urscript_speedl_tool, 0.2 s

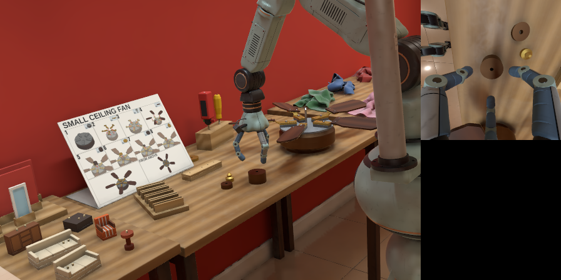R 92 529 1543, 0 100 -2, -38 2 93, 74, tips 0 -45 147, 39 22 146, -39 22 146. Base. Camera 617, -3 29 96, 99 11 0

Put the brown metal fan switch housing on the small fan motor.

speedl(in_tool([0.019, -0.017, 0.025, -0.06, -0.01, -0.11]), a=5)
rq_move(123)
set_thumb([0.000, 0.000, 0.000])
set_index([0.000, 0.000, 0.000])
set_middle([0.000, 0.000, 0.000])
set_base([0.000, 0.000, 0.00])
